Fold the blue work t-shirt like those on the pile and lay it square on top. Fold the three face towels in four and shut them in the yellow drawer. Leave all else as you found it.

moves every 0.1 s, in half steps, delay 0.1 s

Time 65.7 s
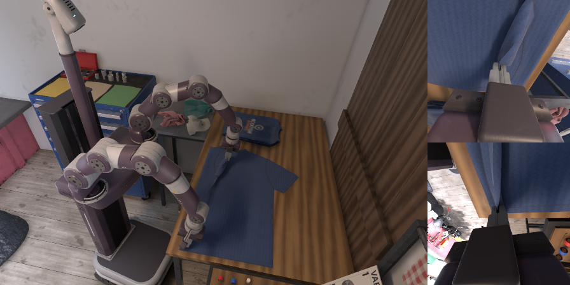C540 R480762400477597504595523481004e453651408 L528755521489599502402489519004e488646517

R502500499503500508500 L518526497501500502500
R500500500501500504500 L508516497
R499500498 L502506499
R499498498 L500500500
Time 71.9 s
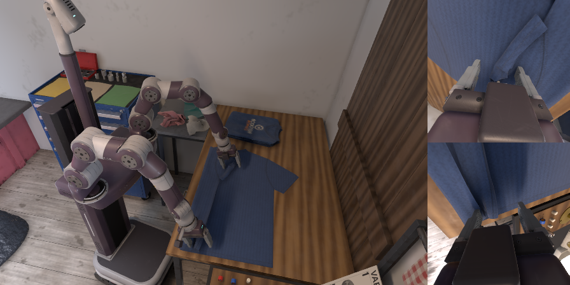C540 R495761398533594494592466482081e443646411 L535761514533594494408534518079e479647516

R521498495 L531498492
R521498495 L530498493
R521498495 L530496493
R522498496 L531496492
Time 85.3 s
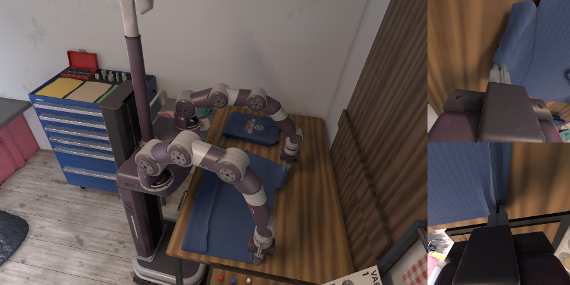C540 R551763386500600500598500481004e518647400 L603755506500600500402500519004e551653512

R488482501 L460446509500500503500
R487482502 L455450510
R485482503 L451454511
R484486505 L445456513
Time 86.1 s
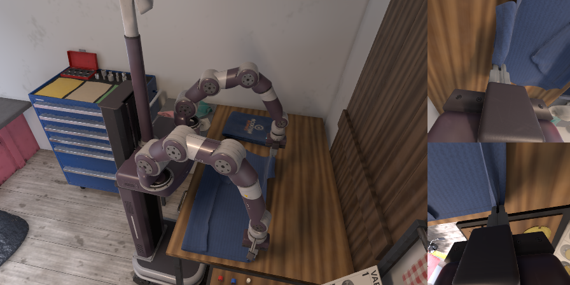C540 R545757387500600501598501481004e515640401 L582737510500600500402500519004e539626514

R482496503 L433490514
R478496504 L433492514
R478498504 L435496513
R481498504 L437500512
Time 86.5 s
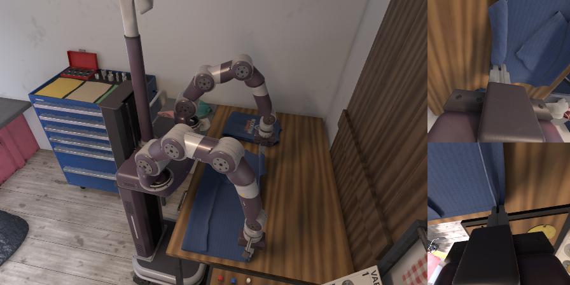C540 R541757387500600501598501481004e513638401 L568735513500600500402500519004e532619516

R484502505 L438510513
R482506503 L438518513
R482506503 L439526512
R482506503 L441532514
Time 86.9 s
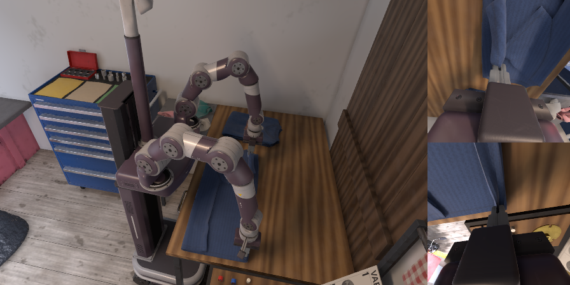C540 R538758388499600501598501481004e512637401 L554738515499600500402499519004e528616517

R484508505 L445534513
R484510505 L448534510
R485512503 L453540510
R487514502 L455546510
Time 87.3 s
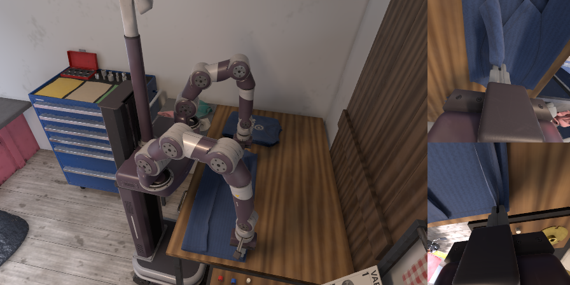C540 R534760389499600501598501481004e512638400 L543746518499600500402499519004e530620518

R487512502 L457548509
R487508502 L459546508
R488504501 L463538507
R491502501 L472530506
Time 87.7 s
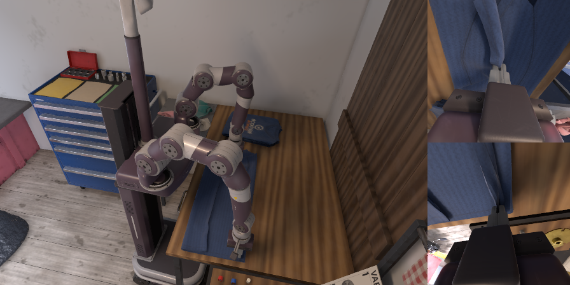C540 R532763389500600501598501481004e512640399 L534757519499600500402499519004e534629519

R494500502 L482520503
R496500501 L490510503
L494504502
hold
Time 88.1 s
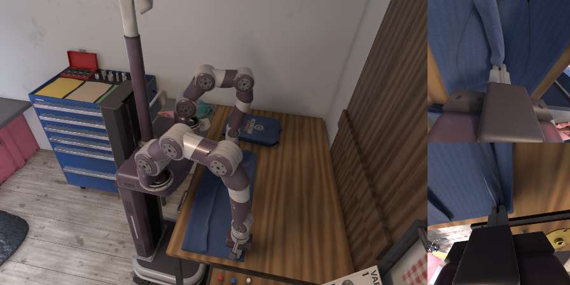C540 R531763389499600501598501481004e512640399 L530761520499600500402499519004e536634520

hold
hold
R494498502500500500510 L494498502500500500510
R490498503500500500520 L490498503500500500520
R482498503 L485498503
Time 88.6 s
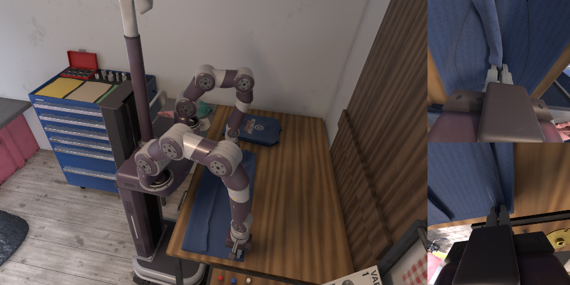C540 R530763390499600501598501481022e512640399 L530761520499600500402499519024e536635520

R478496504499498498527 L481496504499500498528
R479496505 L481496504500500500500
R484494505500500503513 L484494502502500503513
R492486503502500513500 L496486498504500512500
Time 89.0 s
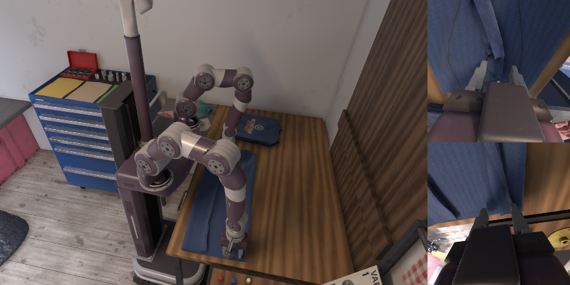C540 R526763390500600500598500482063e510638399 L526761521499600500402499519064e535635521

R498480504504500522500 L508478494504500519500
R500486503 L510484493502500513500
R500494500501500504500 L502494496499500506500
R496498501 Le532502496
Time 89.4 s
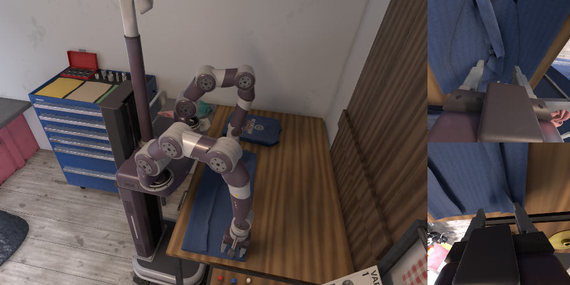C540 R526760391489599502598511482064e511637400 L527758520489599502402489519065e537631518

Le536502496
Le538502495
Le538502495
R501496502501500504512 L503496500502500503512
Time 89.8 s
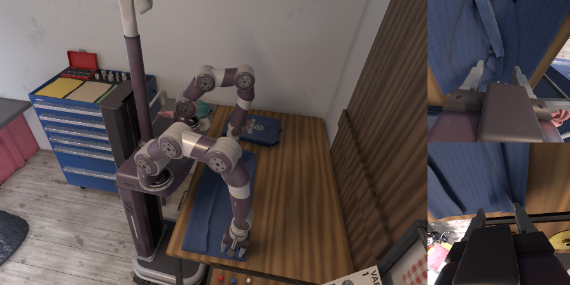C540 R526760391489599502598511482064e511637400 L527758520489599502402489519065e536631518

R500490503501500509500 L508488497504500509500
R502486503502500513500 L515484479497498512500
R502484503503500515504 L514486482499500516504e509492489
R496494505505500516500 L514496495505502516500
